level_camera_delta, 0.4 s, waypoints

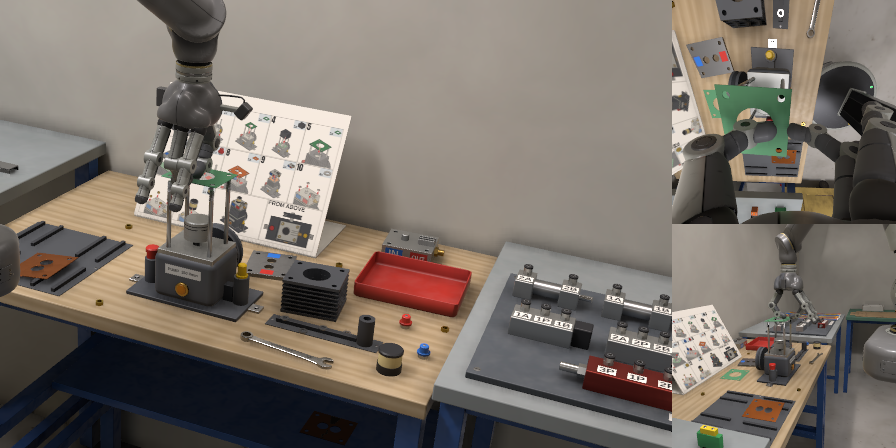R -196 578 1512, 0 100 0, -34 0 -94, 12, tips 0 -21 158, 30 108 170, 0 14 160, -30 109 169. Base. Camera 1596, 4 39 92, 100 -9 0

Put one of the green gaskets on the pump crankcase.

R499508500505500498488t500504498i500500500m500495498r500500500
